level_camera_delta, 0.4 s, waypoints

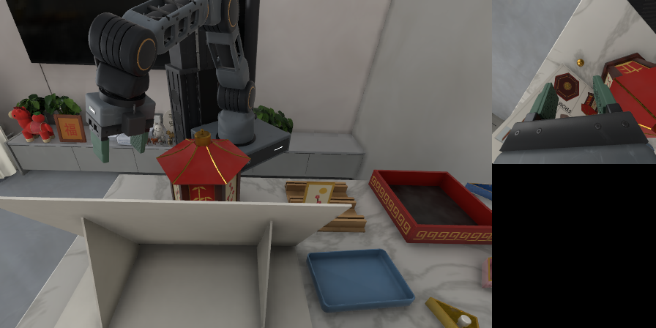R -229 253 419, -28 96 3, 62 15 77, 60. Base. Camera 462, 2 56 83, 100 -4 0

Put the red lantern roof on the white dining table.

R565410525516433533500 B500500500
